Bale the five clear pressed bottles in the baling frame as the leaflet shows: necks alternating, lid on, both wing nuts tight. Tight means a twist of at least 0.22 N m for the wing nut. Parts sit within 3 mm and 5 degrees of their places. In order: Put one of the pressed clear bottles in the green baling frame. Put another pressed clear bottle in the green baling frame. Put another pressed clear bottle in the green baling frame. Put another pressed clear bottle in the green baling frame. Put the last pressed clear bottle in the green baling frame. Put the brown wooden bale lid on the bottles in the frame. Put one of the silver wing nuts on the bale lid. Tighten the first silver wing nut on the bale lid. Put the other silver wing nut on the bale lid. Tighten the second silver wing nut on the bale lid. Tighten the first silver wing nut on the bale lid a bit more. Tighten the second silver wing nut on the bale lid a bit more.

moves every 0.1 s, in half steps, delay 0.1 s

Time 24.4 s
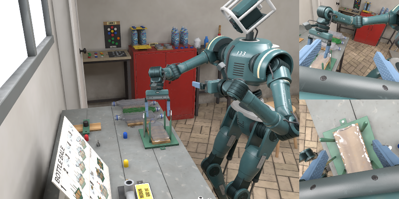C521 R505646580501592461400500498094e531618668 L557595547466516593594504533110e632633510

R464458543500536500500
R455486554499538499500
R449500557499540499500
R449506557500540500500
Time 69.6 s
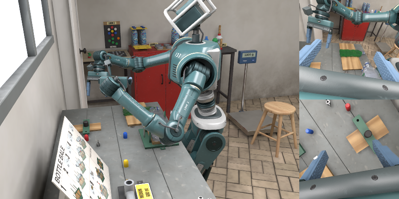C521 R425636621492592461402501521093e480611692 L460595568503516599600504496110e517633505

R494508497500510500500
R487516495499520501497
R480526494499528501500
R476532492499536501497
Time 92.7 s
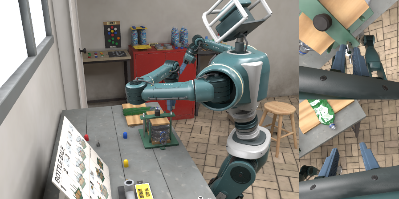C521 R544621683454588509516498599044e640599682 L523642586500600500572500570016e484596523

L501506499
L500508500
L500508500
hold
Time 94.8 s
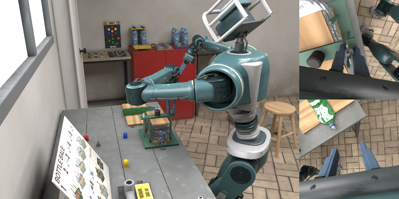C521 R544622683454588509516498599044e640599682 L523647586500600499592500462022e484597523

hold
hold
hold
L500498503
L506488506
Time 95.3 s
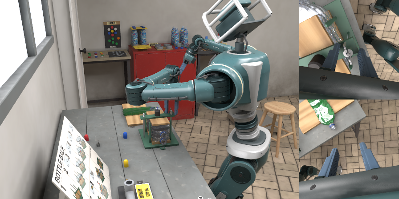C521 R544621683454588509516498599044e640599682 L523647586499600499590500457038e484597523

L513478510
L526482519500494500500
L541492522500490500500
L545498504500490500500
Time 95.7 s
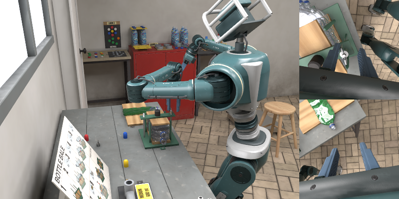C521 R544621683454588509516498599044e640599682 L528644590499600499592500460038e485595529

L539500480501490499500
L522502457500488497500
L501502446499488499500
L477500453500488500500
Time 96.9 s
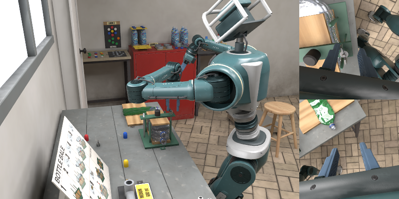C521 R544622683454589509516498599044e640599682 L526644590500600499598500483038e485596527

L543500487500488500500
L530500462501488499500
L512500447501490499500
L488500447499490499500
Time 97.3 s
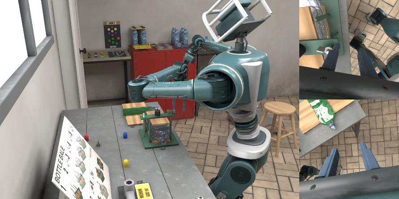C521 R544622683454588509516498599044e640599682 L533644587499600500600501491038e486597531

L471500458499488499500
L459500486500488500500
L457502513499490501500
L467502540499488501500
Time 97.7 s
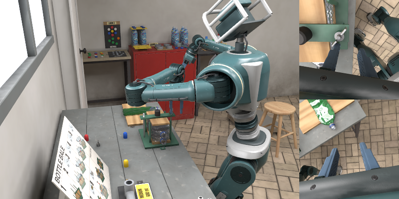C521 R545621683454588509516498599044e640599682 L527644581500600500600500498037e483597521

L482502556500488500500
L506500558500488500500
L526500547500490500500
L539500521500490500500
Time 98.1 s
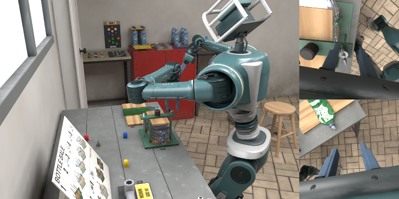C521 R544622683454589509516498599044e640599682 L525645591500600499600500507038e485597527

L543500495501490501500e505494520
L537500470500490500500
L525500451500488500500
L501500446501488499500
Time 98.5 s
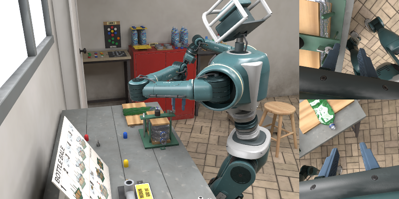C521 R544622683454588509516498599044e640599682 L533645589499600499599501515038e486596532

L480500453500488500500
L461500479499488499500
L455502505499490499500
L458502532499488501500
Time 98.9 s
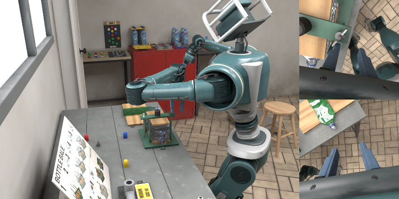C521 R545621683454588509516498599044e640599682 L528645582500600500597500523037e484597523

L471502550499488501500
L493500559501488501500
L514500553501490501500
L533500529500490500500
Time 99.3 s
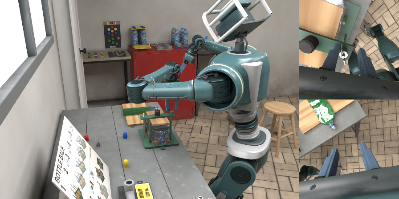C521 R544622683454589509516498599044e640599682 L524645592500600500595500531038e485596527

L542500504500490500500
L544500477500490500500
L533500457500490500500
L511500448501488499500
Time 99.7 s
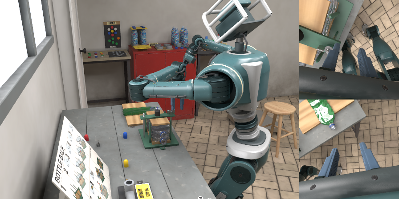C521 R544622683454588509516498599044e640599682 L532645591499600499592501538038e486597533

L488500450500488500500
L467500471499488499500
L455502496499488499500
L453502523500488500500
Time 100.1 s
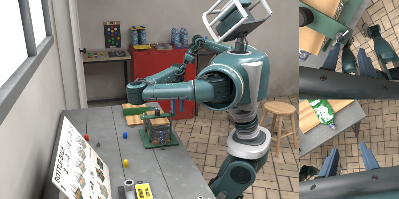C521 R545621683454588509516498599044e640599682 L528645584500600500588500547037e484597523

L462502544499490501500
L482500556499490501500
L499500551500490500500
L498500518
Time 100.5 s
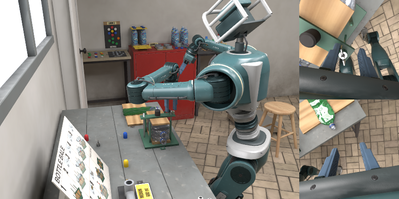C521 R544622683454589509516498599044e640599682 L523645592500600499585501553038e485597527

L489500486501498501500
L492500463
L504500458
L508500470
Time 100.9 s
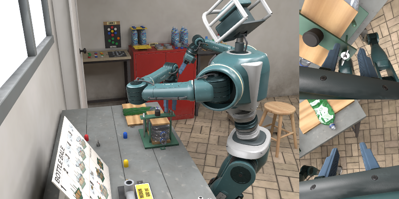C521 R544621683454588509516498599044e640599682 L522645589499600500584501555038e484597526

hold
hold
hold
hold
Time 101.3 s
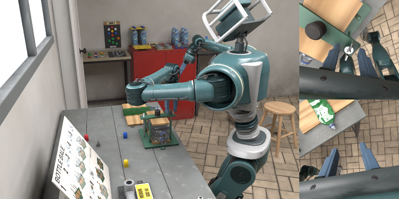C521 R544622683454588509516498599044e640599682 L523645586499600500584501555038e484597523

L499474499
L493450498500500500503
L462450492
L428466486
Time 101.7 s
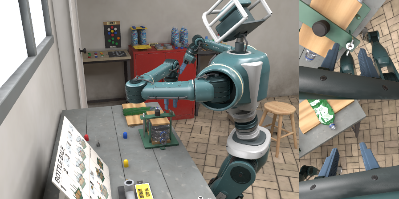C521 R545622683454588509516498599044e640599682 L521639586499600500584501554041e484594523

L407484481
L399500478
L396508478
L396510478
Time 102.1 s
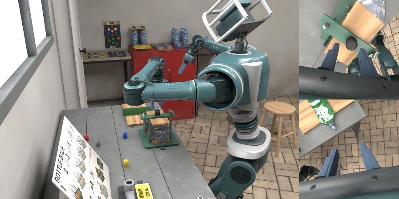C521 R544621683454588509516498599044e640599682 L502636582500600500584500555041e482592512

L397508477
L396508478
L396508478
L396508478
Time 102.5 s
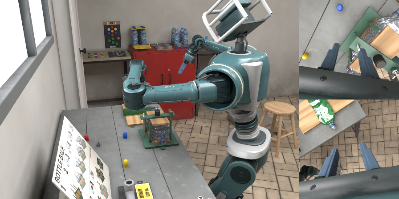C521 R544621683454588509516498599044e640599682 L480638577500600500584500555041e482593503

L397508477
L397508479
L397508479
L397510479
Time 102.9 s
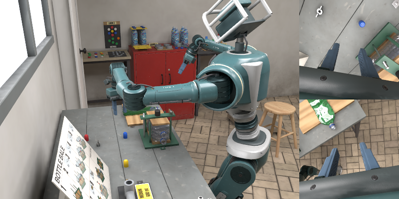C521 R544621683454588509516498599044e640599682 L458640572500600500584500555041e483593502

L399518478
L403528480500502503500
L421552484
L442578489
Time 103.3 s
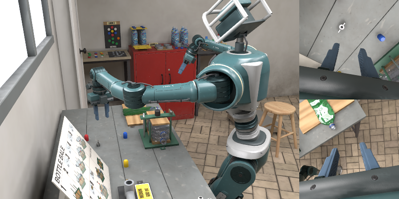C521 R544621683454588509516498599044e640599682 L437644567500600500584500554041e482594507

L469596494
L489600500
L500584503
L501560501
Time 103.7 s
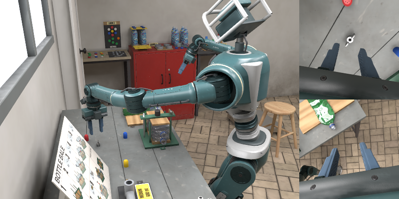C521 R544621683454588509516498599044e640599682 L431664566500600499584500554041e483601513

L501530501
L501512501
hold
hold
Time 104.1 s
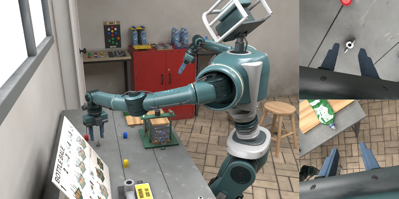C521 R544621683454588509516498599044e640599682 L431670566500600500584500554041e484605514

L503522500
L504544499
L504552499
L500542500
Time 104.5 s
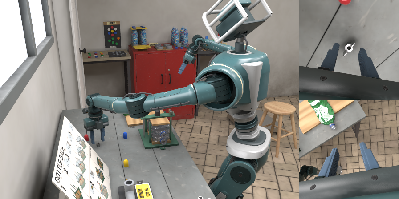C521 R544622683454588509516498599044e640599682 L432677566500600500584500554041e485608515

L500524500
hold
hold
L500504500500500500460
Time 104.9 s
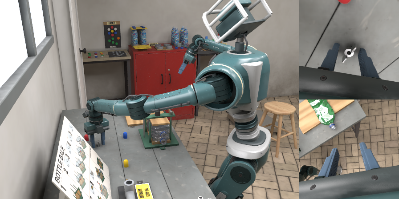C521 R545621683454588509516498599044e640599682 L432680566500600500584500554041e485609516

hold
hold
hold
hold
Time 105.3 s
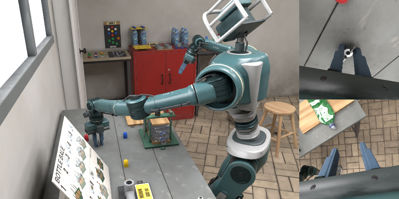C521 R545622683454588509516498599044e640599682 L432680566500600500584500554016e485609516

hold
hold
hold
L499476499
L499446499
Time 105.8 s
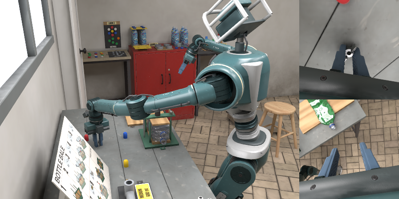C521 R545622683454588509516498599044e640599682 L432680566500600500584500554016e485609516

L499412501
L500396500
L503390500
L511392500
